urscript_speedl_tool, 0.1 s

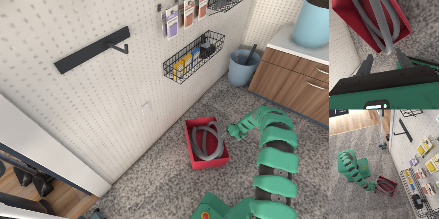R 353 1046 561, -36 93 3, 85 35 -39, 64. Camera 1444, -6 78 63, 100 7 0

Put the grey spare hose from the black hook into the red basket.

halt
